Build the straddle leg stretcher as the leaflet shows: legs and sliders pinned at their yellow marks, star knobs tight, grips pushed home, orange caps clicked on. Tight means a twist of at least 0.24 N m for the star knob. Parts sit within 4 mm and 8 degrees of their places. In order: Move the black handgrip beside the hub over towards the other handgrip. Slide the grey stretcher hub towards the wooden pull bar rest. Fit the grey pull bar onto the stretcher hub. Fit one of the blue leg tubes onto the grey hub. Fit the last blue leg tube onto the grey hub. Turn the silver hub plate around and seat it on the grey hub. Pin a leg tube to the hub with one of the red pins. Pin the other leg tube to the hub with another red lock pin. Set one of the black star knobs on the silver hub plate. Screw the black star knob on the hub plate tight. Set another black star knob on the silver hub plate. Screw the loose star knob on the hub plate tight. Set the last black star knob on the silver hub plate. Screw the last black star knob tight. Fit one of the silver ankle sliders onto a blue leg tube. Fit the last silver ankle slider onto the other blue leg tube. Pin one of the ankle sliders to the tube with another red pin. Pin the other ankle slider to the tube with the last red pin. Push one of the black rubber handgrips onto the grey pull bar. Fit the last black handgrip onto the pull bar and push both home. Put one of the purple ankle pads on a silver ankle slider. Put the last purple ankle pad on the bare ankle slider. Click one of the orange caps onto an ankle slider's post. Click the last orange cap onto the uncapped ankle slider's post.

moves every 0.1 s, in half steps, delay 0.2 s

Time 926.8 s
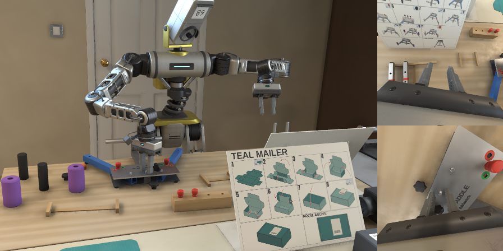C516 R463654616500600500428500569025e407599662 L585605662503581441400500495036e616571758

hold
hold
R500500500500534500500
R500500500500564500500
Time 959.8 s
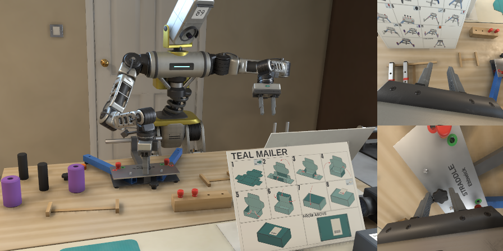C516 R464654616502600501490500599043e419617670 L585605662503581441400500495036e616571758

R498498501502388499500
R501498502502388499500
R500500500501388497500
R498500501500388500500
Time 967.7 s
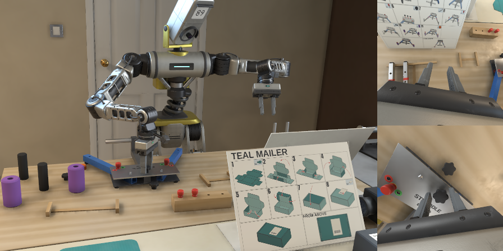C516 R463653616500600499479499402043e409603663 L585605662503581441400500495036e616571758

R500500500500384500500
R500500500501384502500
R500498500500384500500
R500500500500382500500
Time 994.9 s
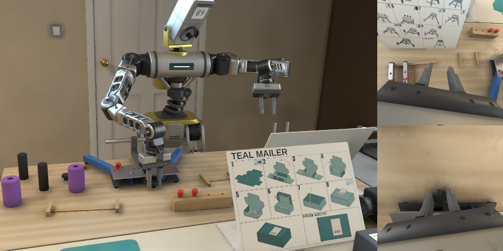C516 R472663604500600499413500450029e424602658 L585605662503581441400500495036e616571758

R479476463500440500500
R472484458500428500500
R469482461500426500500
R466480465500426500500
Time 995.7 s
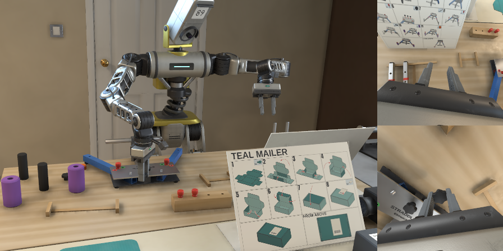C516 R461650591500600500485500401029e425591654 L585605662503581441400500495036e616571758

R455474498500424500500
R456474509500426500500
R459476521500426500500
R466480531502426499500
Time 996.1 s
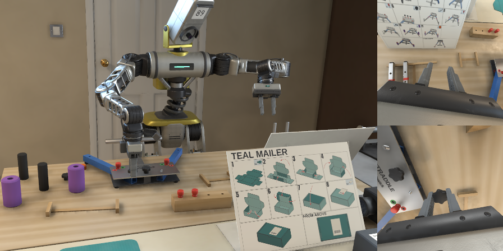C516 R451644589500600499540499408029e417588654 L585605662503581441400500495036e616571758

R472484539502426499500
R481490546500426500500
R490494551500426500500
R497498552501426502500
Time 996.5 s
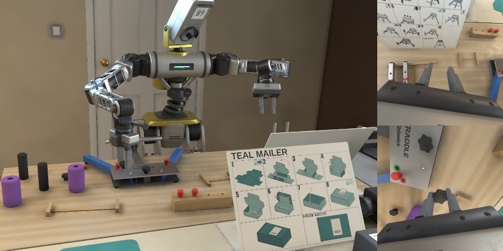C516 R444640596500600499582499443029e404587659 L585605662503581441400500495036e616571758

R504502551501426502500e464492518
R510506550502426499500
R515508548502428499500
R515518542500438500500
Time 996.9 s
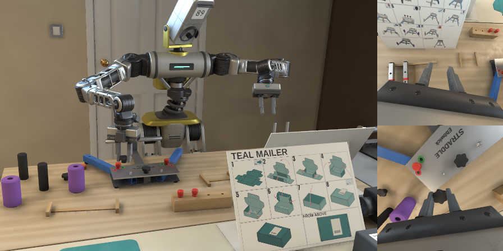C516 R444640608500600499600500496029e396586663 L585605662503581441400500495036e616571758

R512524532500450500500
R506528517502472499500
R502524505
R502514499
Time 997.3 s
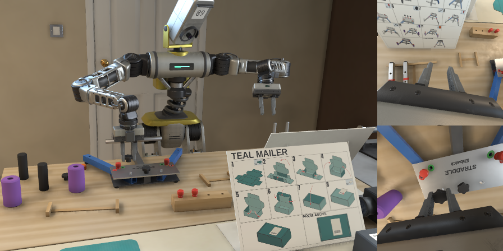C516 R447644616500600500593500537029e394588665 L585605662503581441400500495036e616571758

hold
R500500500
hold
hold
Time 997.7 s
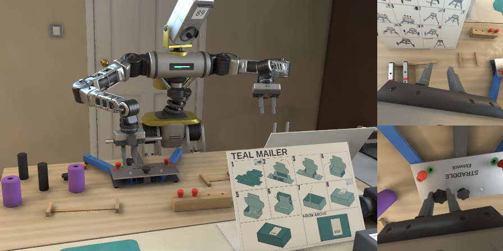C516 R447647616500600500592500538029e394588665 L585605662503581441400500495036e616571758

R501502493498500501500
R505506487
R509510481497500499500
R510514478
R506516484
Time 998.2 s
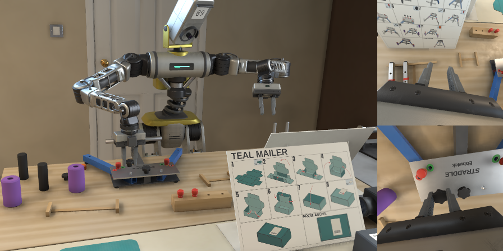C516 R448648613500600499592500538029e396589664 L585605662503581441400500495036e616571758

R503516492
R501514497
R500512500
R500512500
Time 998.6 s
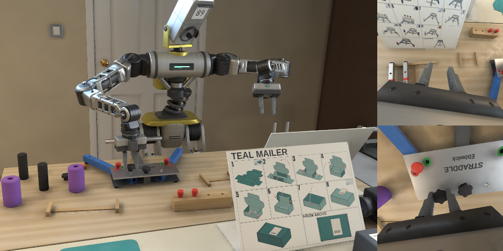C516 R449651611501600498592500538029e398591663 L585605662503581441400501495036e616571758

R500510500
R500506500
hold
hold
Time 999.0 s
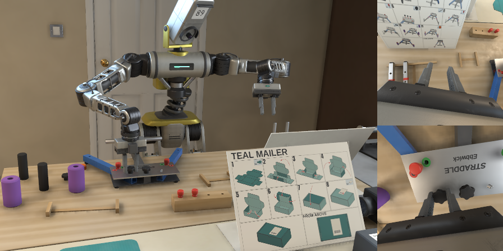C516 R449653611501600499592500538029e398591663 L585605662503581441400500495036e616571758

R499504498498548501500
R499504498498598501500
R499504498498618501500
R499504498498618501500e504506500
R499502498500618500500
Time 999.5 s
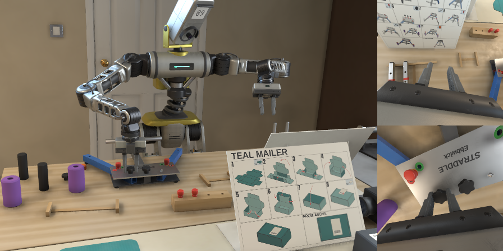C516 R449653611500600499600500505029e398592663 L585605663503581441400500495036e616571758

R499502498500620500500
R499502498500620500500
R500502500500620500500
R500502500500620500500
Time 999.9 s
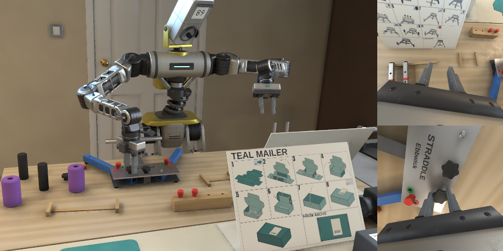C516 R449653611499600499568500426029e399594664 L585605663503581441400500495036e616571758

R500502500500620500500e504508500
R500502500500618500500
R500502500500618500500
R500502500500618500500
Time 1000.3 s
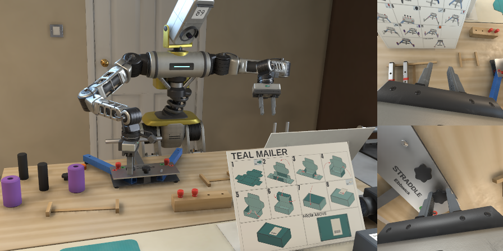C516 R449653611499600500475500403029e401597664 L585605663503581441400500495036e616571758

R500502500500618500500
R500502500500618500500
R501502502500618500500e502510505
R501502502500618500500
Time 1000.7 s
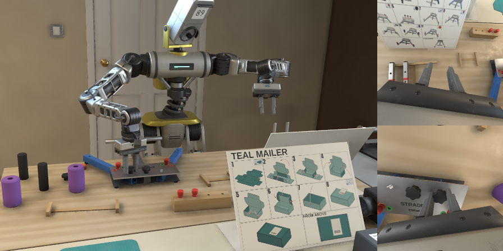C516 R449653611499600501414500448029e402599665 L585605662503581441400500495036e616571758

R501502502499618498500
R501502502499618498500
R500502500499618498500
R502502499499618498500
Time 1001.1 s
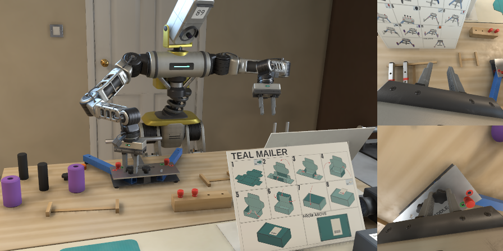C516 R449653611501600501410500543029e403603667 L585605662503581441400500495036e616571758

R502502499499618498500e504514505
R502502499499618498500
R502502499499610498500
R502502499499570498500
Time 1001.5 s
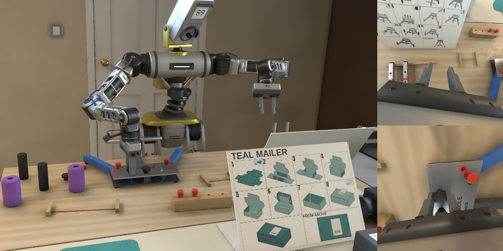C516 R449653611502600500476500597029e404607668 L585605663503581441400500495036e616571758

hold
hold
R502500499499500498500
hold
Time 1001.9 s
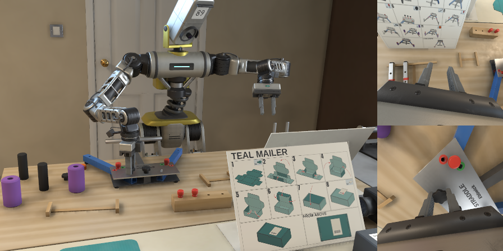C516 R449653611502600500518500598029e405608669 L585605662503581441400501495036e616571758

R502502499500500500514
hold
hold
hold
R500498500499492498500
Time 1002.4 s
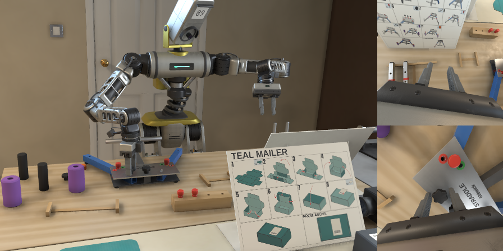C516 R449654611501600500518500598043e405608669 L585605662503581441400500495036e616571758

R500498500499452498500
R500500500500408500500
R498500501500388500500
R498500501500384500500
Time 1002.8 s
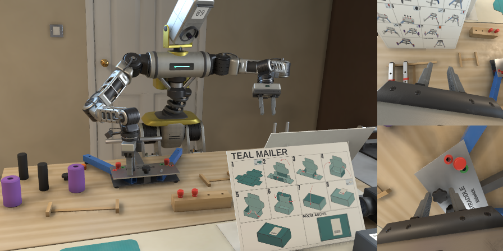C516 R449653611502600500483500599043e404607668 L585605662503581441400500495036e616571758

R500500500500382500500
R500498500500382500500e493478490
R501500502500384500500
R500500500500384500500
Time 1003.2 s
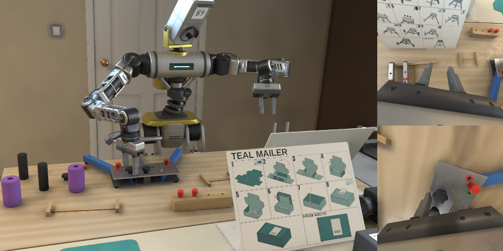C516 R449653612501600502414500550043e403603666 L585605662503581441400500495036e616571758

R500500500500384500500
R498498501500384500500
R498500501502382499500
R500500500502382499500
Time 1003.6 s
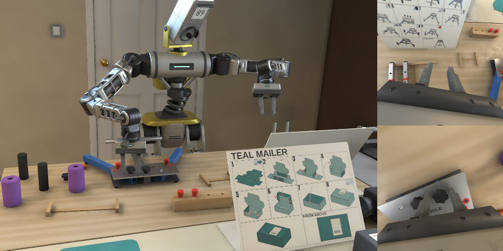C516 R449653612500600502403500477043e402601665 L585605662503581441400500495036e616571758

R500500500500384500500
R500498500500384500500e495482494
R500500500502384499500
R499500498501384497500
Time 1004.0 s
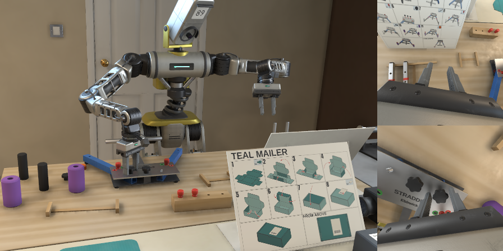C516 R449653612498600502465501406043e401597664 L585605662503581441400500495036e616571758

R499500498499382498500
R500500500499382498500
R503500501500384500500
R500500500500384500500
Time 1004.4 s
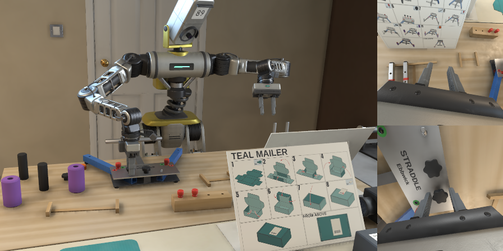C516 R449653611499600500550501413043e400595664 L585605662503581441400501495036e616571758

R499500498501384497500
R500500500501384497500
R500500500500382500500e498484495
R500500500500390500500
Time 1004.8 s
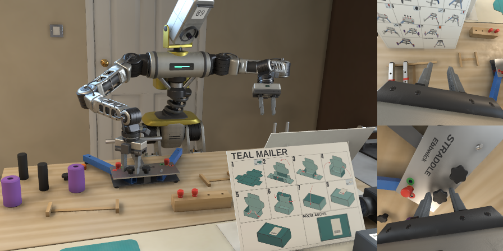C516 R449653611499600500596501471043e399593663 L585605662503581441400500495036e616571758

R502500499501432497500
R500500500501476497500
R500500500500496500500
hold
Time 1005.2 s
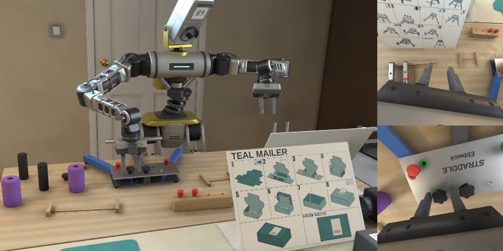C516 R449653611500600500594500533043e399591663 L585605662503581441400500495036e616571758

R500500500500500500482
hold
hold
hold
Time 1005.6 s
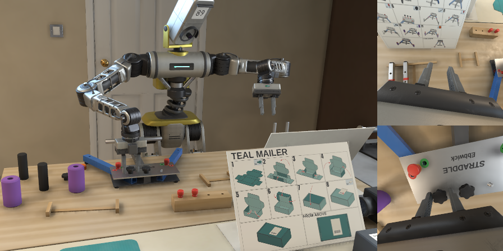C516 R449653611500600500594500534029e399591663 L585605662503581441400500495036e616571758

R500500500500510500500
R500500500500550500500
R500500500500592500500
R500500500500614500500
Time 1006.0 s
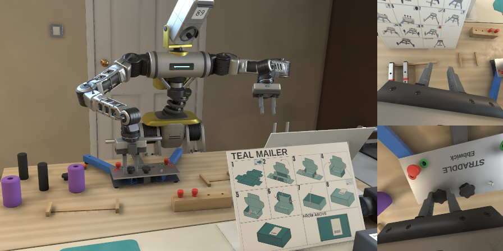C516 R449653611500600500598500519029e399591663 L585605662503581441400500495036e616571758

R500500500500618500500
R500500500500618500500
R500500500500618500500
R500500500500618500500e501504502
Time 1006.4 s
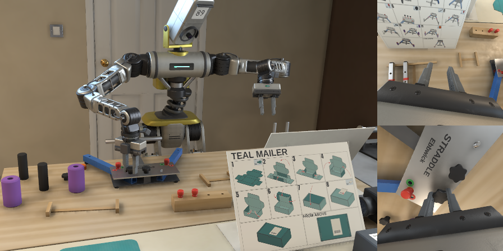C516 R449653611500600500585500447029e399593664 L585605662503581441400500495036e616571758

R500500500500618500500
R500500500500618500500
R500500500500618500500
R500500500500618500500
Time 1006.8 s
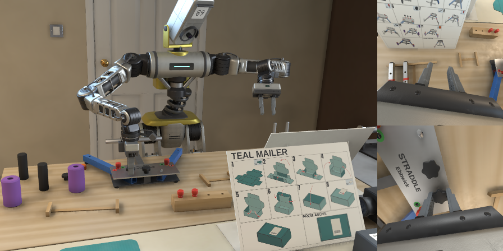C516 R449653611500600500513500401029e400595664 L585605662503581441400500495036e616571758

R500500500500618500500
R500498500500618500500
R500498500500618500500e502508504
R501498502500618500500
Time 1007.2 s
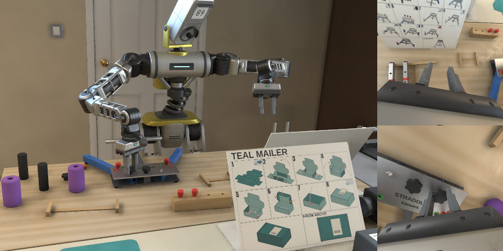C516 R449653611500600500424500435029e401599665 L585605662503581441400500495036e616571758

R501498502500618500500
R501498502500618500500
R501498502500618500500
R501498502500618500500
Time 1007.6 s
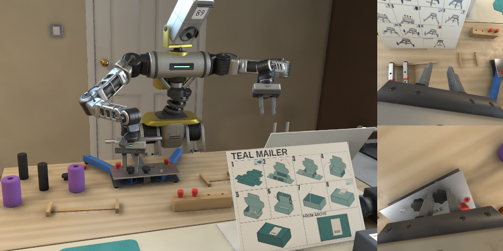C516 R449653611500600500401500517029e402602666 L585605662503581441400501495036e616571758

R501498502500618500500e506512504
R501498502500618500500
R503498501500618500500
R503498501500620500500
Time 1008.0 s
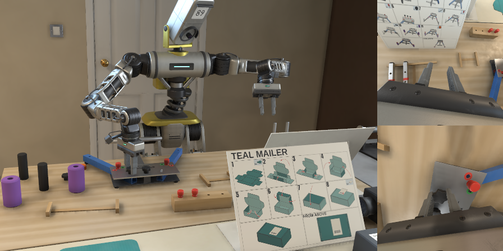C516 R449654611500600500441500581029e403604667 L585605662503581441400501495036e616571758

R500498500500610500500
R500498500500568500500
R500498500500526500500
hold
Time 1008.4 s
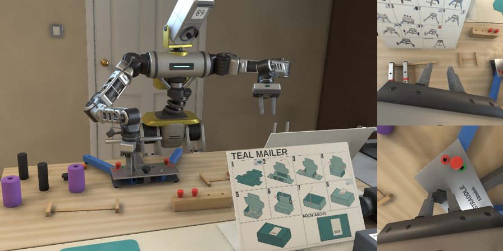C516 R449654611500600500521500598029e406609669 L585605662503581441400500495036e616571758

hold
hold
hold
R501496502
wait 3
R501496502500500500514
hold
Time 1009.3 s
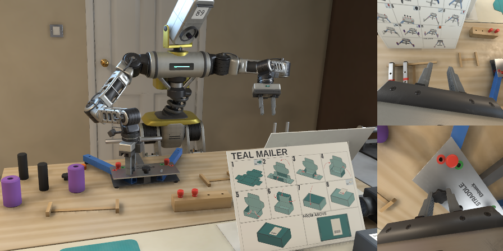C516 R449654611500600500523500597029e406609669 L585605662503581441400501495036e616571758

R500498500
hold
R500502500500474500500e492490497
R500502500500428500500
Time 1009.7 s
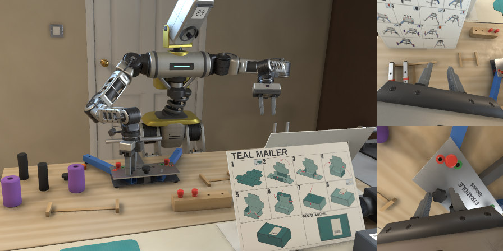C516 R449653612500600500523500597043e406609669 L585605662503581441400500495036e616571758

R500500500500394500500
R500500500500384500500
R498500501500384500500
R500500500500384500500
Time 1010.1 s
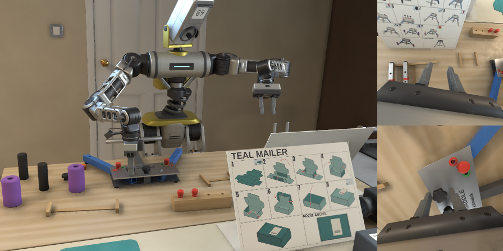C516 R449653612500600500467500595043e404605667 L585605662503581441400500495036e616571758

R500500500500382500500
R500500500500382500500
R500500500500384500500e490480493
R498500501500384500500
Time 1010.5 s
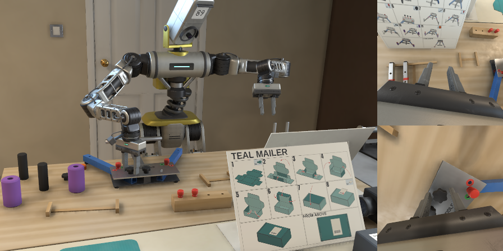C516 R449653612500600500407500536043e402602666 L585605662503581441400500495036e616571758

R499500498500384500500
R500500500500382500500
R500500500500382500500
R500500500500384500500
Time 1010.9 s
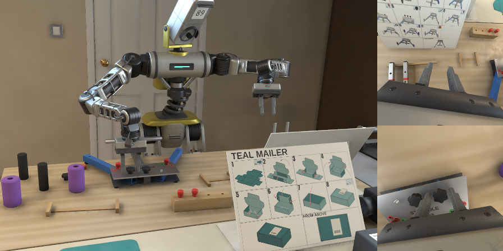C516 R449653611500600500413500452043e400599665 L585605662503581441400501495036e616571758

R500500500500384500500
R500500500500384500500
R500500500500384500500e496484495
R500500500498382501500
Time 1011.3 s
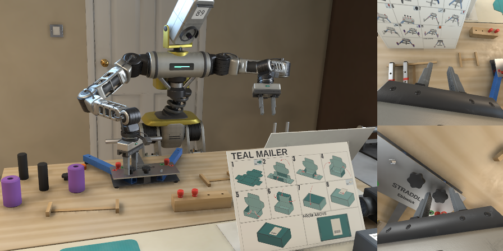C516 R449653612500600500481500402043e400596665 L585605662503581441400500495036e616571758

R500500500498382501500
R500500500500384500500
R500500500500384500500
R500500500500384500500
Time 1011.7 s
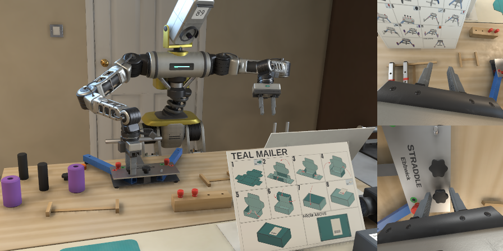C516 R449653612500600500563499422043e399594664 L585605662503581441400500495036e616571758

R500500500500382500500
R500500500500382500500
R500500500500410500500
R500500500500456500500
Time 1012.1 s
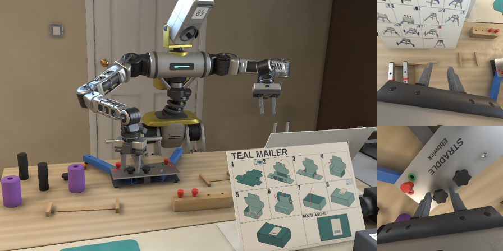C516 R449653612500600500600500499043e399592663 L585605662503581441400500495036e616571758

hold
hold
hold
hold
